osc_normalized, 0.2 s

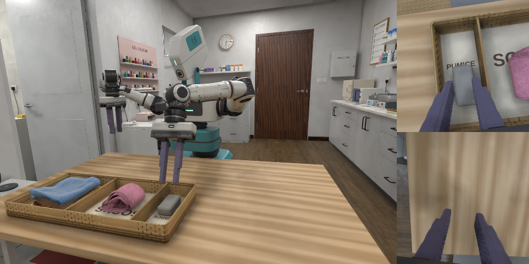R 400 -250 943, 0 0 -100, 100 5 0, 39. L 692 245 878, 38 7 -92, 18 -98 0, 30. Base. Camera 1221 607 1137, -88 -43 -19, -44 90 -3

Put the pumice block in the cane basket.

[0.000, 0.000, 0.000, 0.000, 0.000, 0.000, 0.38, -0.026, -0.005, 0.016, 0.000, 0.000, 0.000, 0.53, 0.000, 0.000, 0.000]
